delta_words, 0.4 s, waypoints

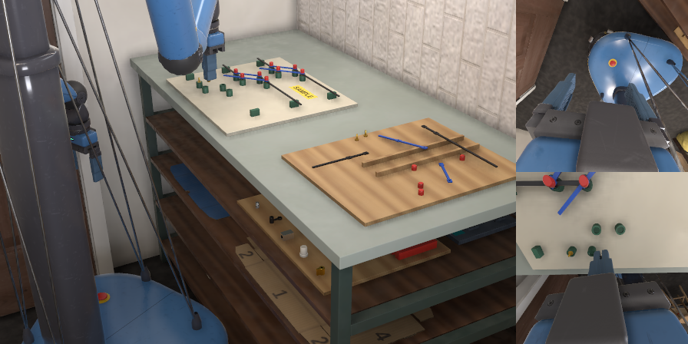R -156 661 1852, 0 100 -1, 59 -1 -81, 2. L -504 880 1723, 0 100 0, 79 0 -62, 94. Base. Camera 1508, -2 46 89, 100 4 0

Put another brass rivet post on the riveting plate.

R left 13 up 1 away 20 tipaway 0 close 2 L right 0 B500500500
